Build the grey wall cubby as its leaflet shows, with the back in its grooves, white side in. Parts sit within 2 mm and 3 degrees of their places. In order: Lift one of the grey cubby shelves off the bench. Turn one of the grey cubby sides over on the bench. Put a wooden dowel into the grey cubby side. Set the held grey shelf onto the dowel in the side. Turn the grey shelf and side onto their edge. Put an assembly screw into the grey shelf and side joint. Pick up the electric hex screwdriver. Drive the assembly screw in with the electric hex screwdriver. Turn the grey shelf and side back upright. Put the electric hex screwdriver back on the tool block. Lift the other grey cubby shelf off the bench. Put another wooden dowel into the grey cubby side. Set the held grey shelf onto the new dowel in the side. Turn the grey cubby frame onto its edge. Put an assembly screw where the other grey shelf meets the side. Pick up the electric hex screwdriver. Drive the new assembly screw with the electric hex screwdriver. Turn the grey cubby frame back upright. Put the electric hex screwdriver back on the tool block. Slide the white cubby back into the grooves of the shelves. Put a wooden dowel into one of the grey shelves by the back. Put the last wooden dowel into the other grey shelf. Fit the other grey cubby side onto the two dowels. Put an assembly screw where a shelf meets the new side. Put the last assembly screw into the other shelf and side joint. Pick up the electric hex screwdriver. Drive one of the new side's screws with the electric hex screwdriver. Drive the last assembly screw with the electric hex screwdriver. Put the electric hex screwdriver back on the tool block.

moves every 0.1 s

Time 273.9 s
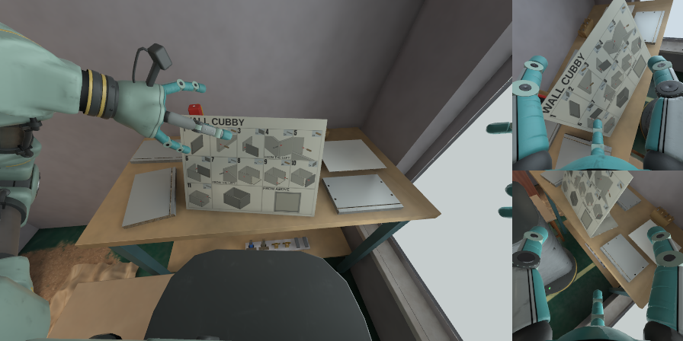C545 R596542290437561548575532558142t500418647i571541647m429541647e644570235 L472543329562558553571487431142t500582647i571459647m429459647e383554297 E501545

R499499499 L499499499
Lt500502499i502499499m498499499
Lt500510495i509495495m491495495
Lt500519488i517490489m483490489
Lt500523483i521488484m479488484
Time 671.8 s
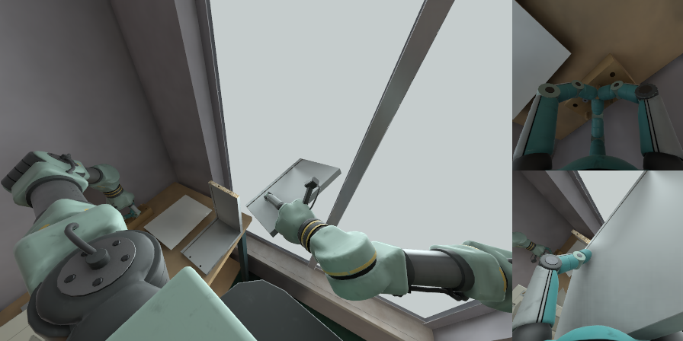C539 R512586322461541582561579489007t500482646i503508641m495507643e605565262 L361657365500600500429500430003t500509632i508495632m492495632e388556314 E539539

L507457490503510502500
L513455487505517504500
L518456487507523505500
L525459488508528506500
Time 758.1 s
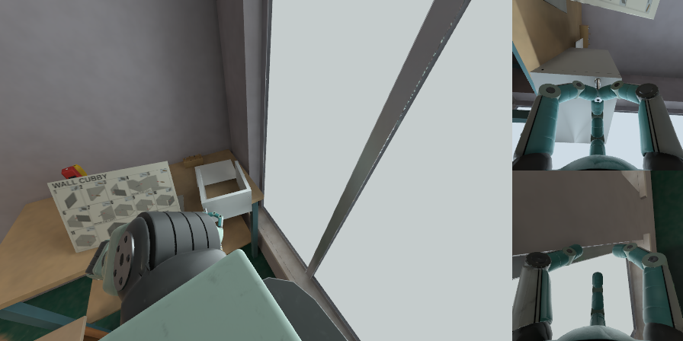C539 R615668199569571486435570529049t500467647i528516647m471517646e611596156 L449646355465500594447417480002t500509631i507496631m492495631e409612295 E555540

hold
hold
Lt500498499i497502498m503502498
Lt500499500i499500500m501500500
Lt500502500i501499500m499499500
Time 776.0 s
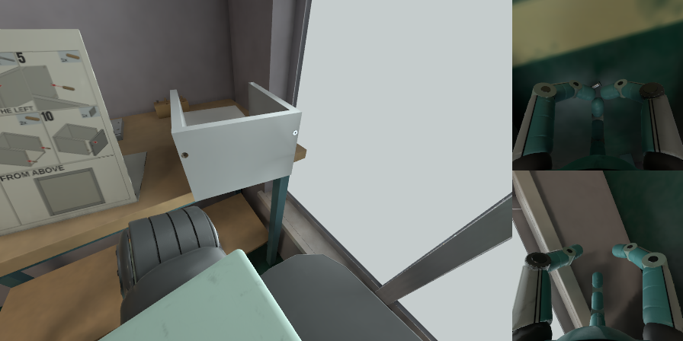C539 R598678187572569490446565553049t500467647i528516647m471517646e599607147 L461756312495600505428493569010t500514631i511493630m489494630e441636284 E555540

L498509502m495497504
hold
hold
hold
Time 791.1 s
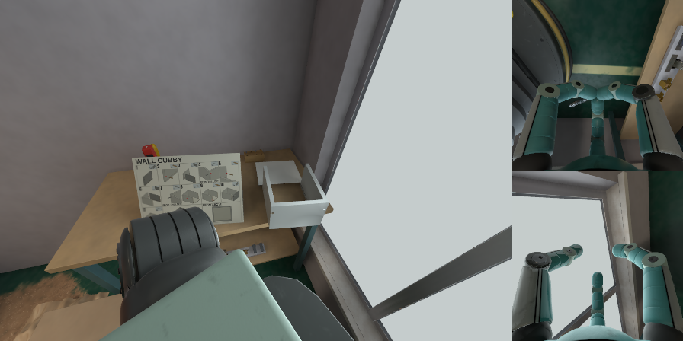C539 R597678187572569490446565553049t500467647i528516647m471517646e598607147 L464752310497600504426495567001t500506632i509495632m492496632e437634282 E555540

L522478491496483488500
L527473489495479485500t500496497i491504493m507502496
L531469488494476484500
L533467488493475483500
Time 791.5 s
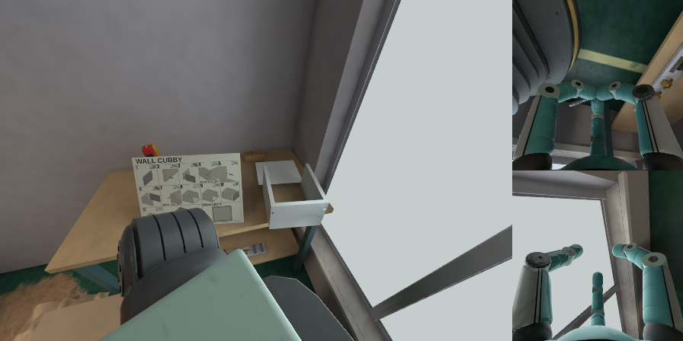C539 R597678187572569490446565553049t500467647i528516647m471517646e598607147 L472745307509600500415508552001t500506632i509495632m492496632e432632278 E555540

L534466488492474483500
L534465490491474483500
L534464490490474483500
L533463492489474484500e490494482
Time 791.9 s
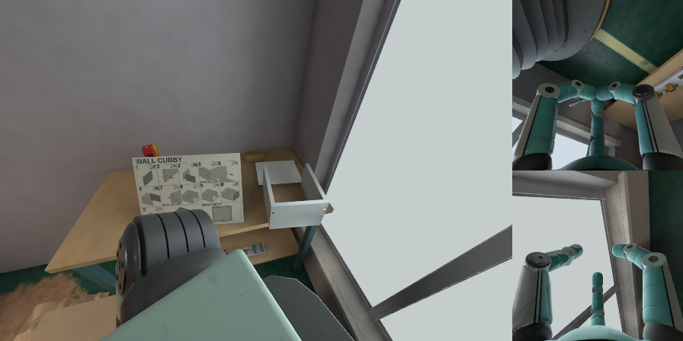C539 R597678187572569490446565553049t500467647i528516647m471517646e598607147 L482735304526596497407526526001t500506632i509495632m492496632e427630273 E555540

L533462492489475484500
L532461494488475484500
L532460496488476483500
L531459497487476483500
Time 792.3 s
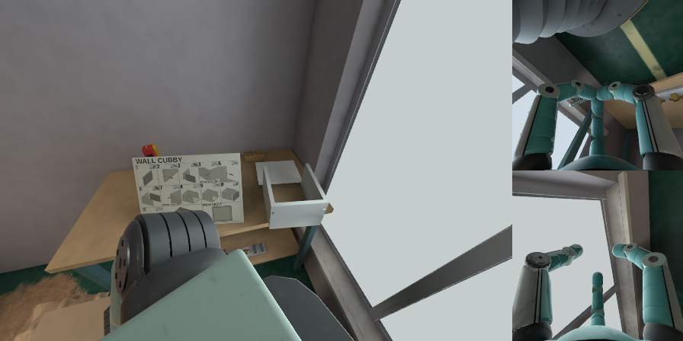C539 R597678187572569490446565553049t500467647i528516647m471517646e598607147 L493724301543590495410543497001t500506632i509495632m492496632e425629268 E555540

L530458499487476483500
L528457500486476484500e494495487
L527457502485477484500e495495487
L525456504485478483500e496496489
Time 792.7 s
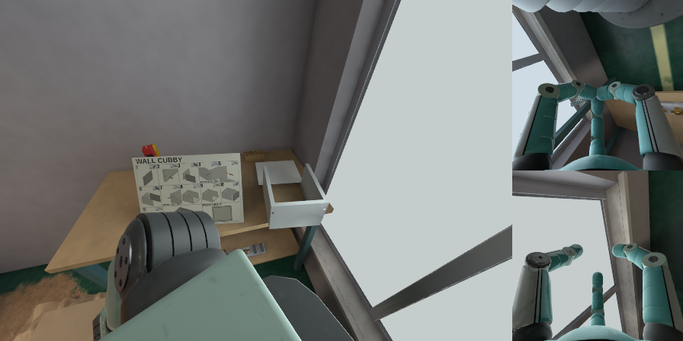C539 R598678187572569490446565553049t500467647i528516647m471517646e598607147 L502711301559581495422554469001t500506632i509495632m492496632e423627265 E555540

R499499500 L524455506484478483500
L522454508484479483500
L521453509484479483500
L519452510484480482500
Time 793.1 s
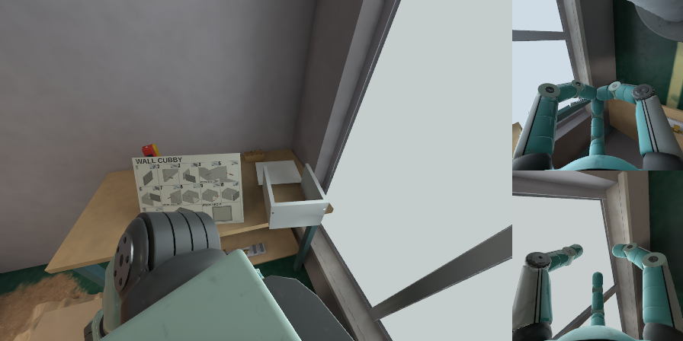C539 R597678187572569490446565553049t500467647i528516647m471517646e598607147 L509699303571571497439559446001t500506632i509495632m492496632e421626262 E555540

L518452511484481482500e495495494
L516451513484482481500e496496495
L514451513483483481500e496497495
L512451515483483481500e496496495
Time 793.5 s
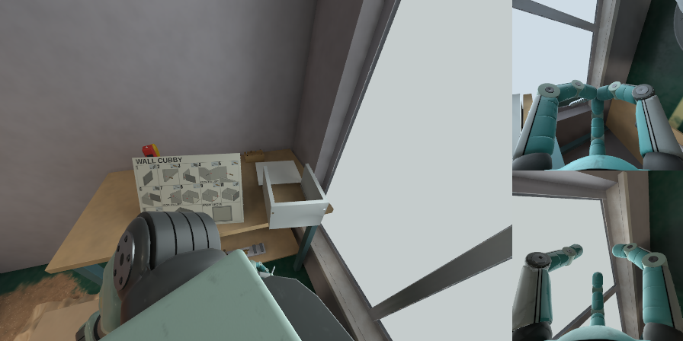C539 R597678187572569490446565553049t500467647i528516647m471517646e598607147 L516683307584555503466556425001t500506632i509495632m492496632e420624261 E555540

L511451515483484480500e496497496
L509451516483485480500e497497496
L507451516484486479500
L506451516484488479500
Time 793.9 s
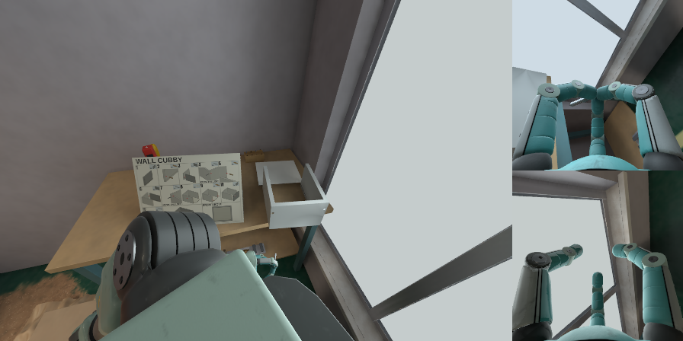C539 R597678187572569490446565553049t500467647i528516647m471517646e598607147 L519668312592538509490546412001t500506632i509495632m492496632e418623260 E555540

L504451515484488479500
L503451515483489478500
L502451514483490478500
L501451514483491477500
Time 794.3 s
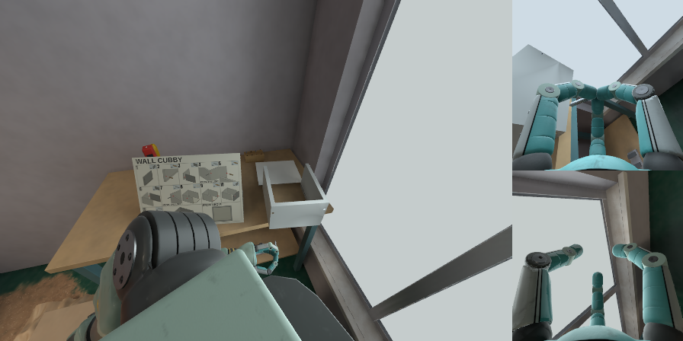C539 R597678187572569490446565553049t500467647i528516647m471517646e598607147 L521653317597519515509530405001t500506632i509495632m492496632e418623258 E555540

L500451513484492477500
L499452512484493476500
L498454510485495477500
L497461507488496481500
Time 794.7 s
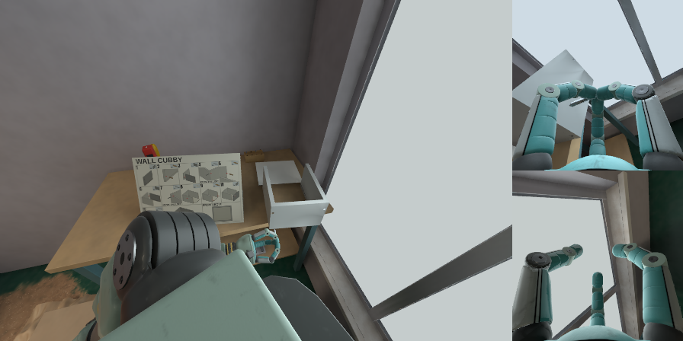C539 R597678187572569490446565553049t500467647i528516647m471517646e598607147 L521638321598499521521509403001t500506632i509495632m492496632e420624255 E555540

L497471505491497485500
L498482503
hold
hold
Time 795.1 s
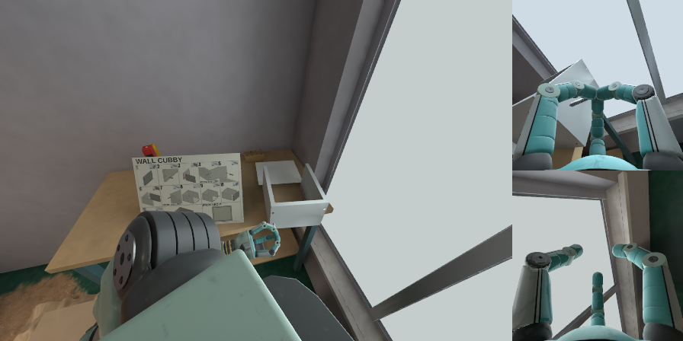C539 R597678187572569490446565553049t500467647i528516647m471517646e598607147 L520631323596489524524499403001t500506632i509495632m492496632e422624254 E555540

hold
L499499499500500499500
L499499499
hold
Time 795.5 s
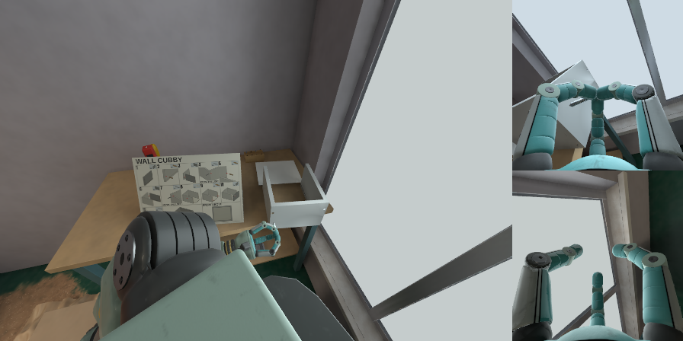C539 R597678187572569490446565553049t500467647i528516647m471517646e598607147 L520630322596488524524498403001t500506632i509495632m492496632e422624253 E555540

hold
L499499500
hold
hold
L498498500
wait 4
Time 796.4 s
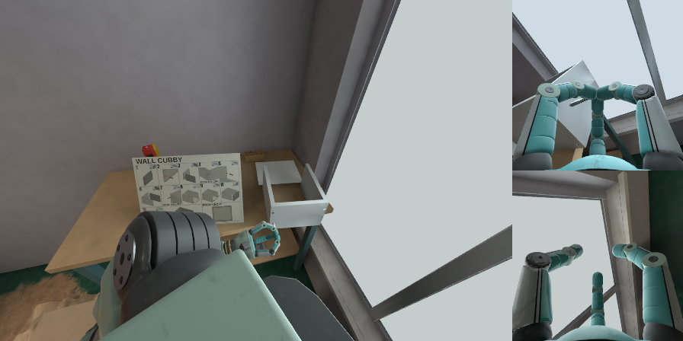C539 R597678187572569490446565553049t500467647i528516647m471517646e598607147 L520630322596488524524498403001t500506632i509495632m492496632e422624253 E555540

L498499503499502500500
L498499507499504500500
L497500512498506500500
L496500516497508500500
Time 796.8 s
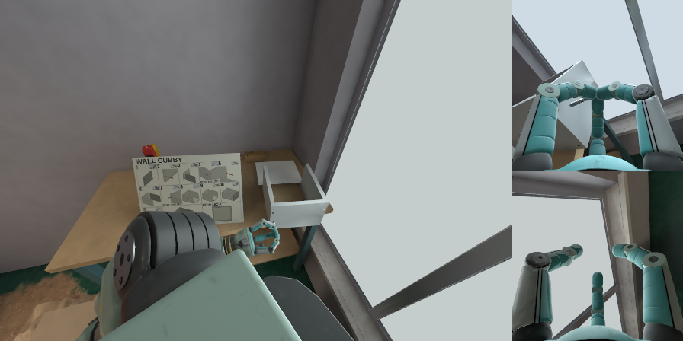C539 R597678187572569490446565553049t500467647i528516647m471517646e598607147 L520630324597488521521498402001t500506632i509495632m492496632e421624257 E555540

L496500519497509500500
L496500520497509500500
L496500518497508500500
L497499515498507500500
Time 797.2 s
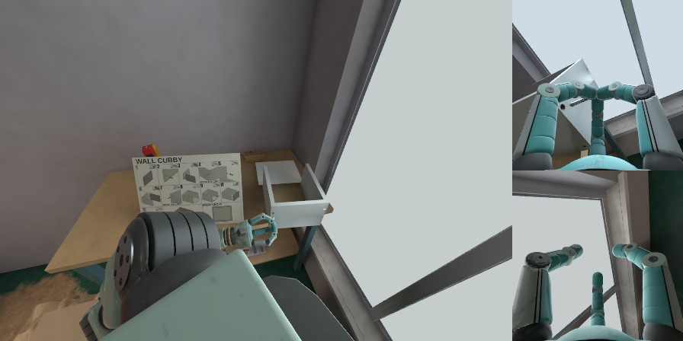C539 R597678187572569490446565553049t500467647i528516647m471517646e598607147 L519631330599489512511494401001t500506632i509495632m492496632e418624268 E555540

L497498509
hold
hold
hold
hold
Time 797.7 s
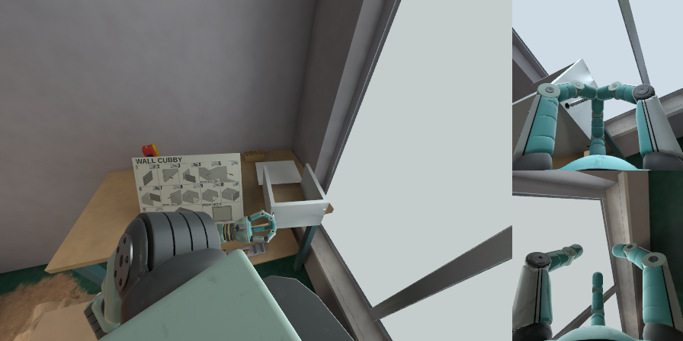C539 R597678187572569490446565553049t500467647i528516647m471517646e598607147 L519630332599489509508493401001t500506632i509495632m492496632e417623273 E555540

L500499500
L500499501499499499500
hold
L500499501
L500499501500499500500
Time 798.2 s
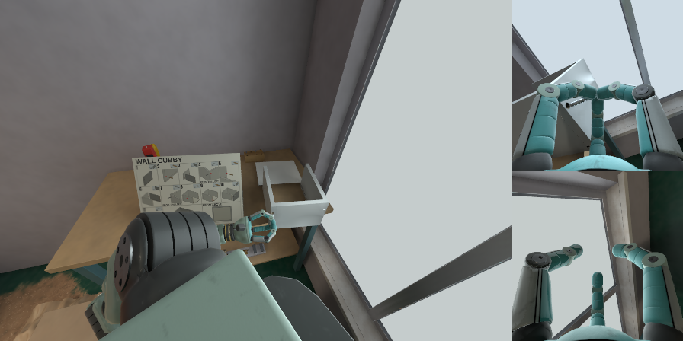C539 R597678187572569490446565553049t500467647i528516647m471517646e598607147 L519630332599488510509492401001t500506632i509495632m492496632e418624272 E555540

L500499502500499500500
L500499503
L499499504
L499499505
L498499506
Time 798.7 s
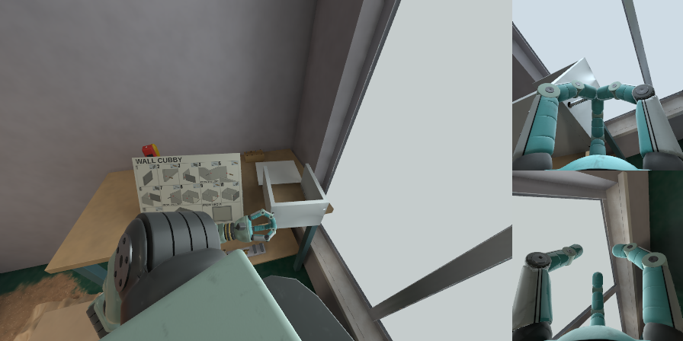C539 R597678187572569490446565553049t500467647i528516647m471517646e598607147 L519631333599488511510492401001t500506632i509495632m492496632e418624273 E555540

L499498506
L499498505
L499499504
L499499503
